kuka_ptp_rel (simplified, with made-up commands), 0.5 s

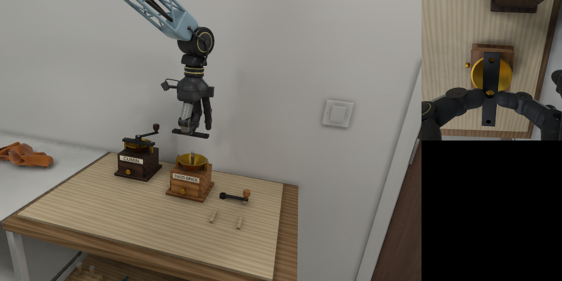R joints -18 49 -25 78 22 58 -33, 852 38 223, -1 0 -100, 93 36 -1, 14, tips 0 -21 159, 30 96 176, 0 15 161, -30 95 176. Torso joints 626. Camera 142 -557 550, 76 55 -36, 61 -79 6

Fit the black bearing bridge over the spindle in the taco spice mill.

PTP_REL {A1 1.33, A2 2.70, A3 1.26, A4 -0.40, A5 0.50, A6 -2.46, A7 -0.69}
GRIP(0.0)
